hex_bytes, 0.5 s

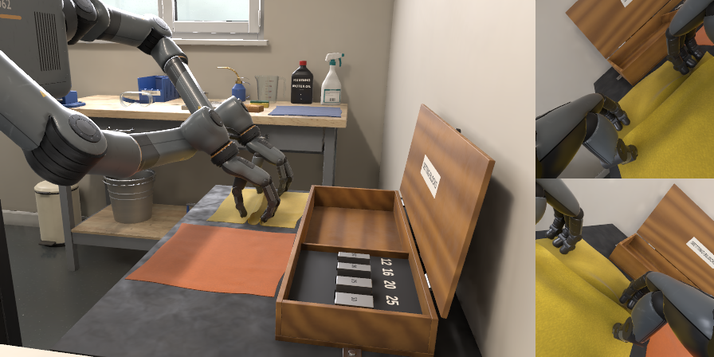R -24 359 985, 2 100 0, 99 -2 -13, 35, tips 17 22 123, 26 73 125, 6 73 125, -15 73 121. L 11 359 1158, 2 100 1, -96 1 27, 36, tips 17 -20 123, 26 -73 125, 6 -73 125, -15 -74 121. Base. Camera 368, 0 27 96, 100 -1 0

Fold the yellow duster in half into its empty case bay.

80084380B800800800D7B8008418077F979C80080079880180F77E7FE8007BE80C800800800D3C7F97BD8027F386680180086E80181787D801800800800
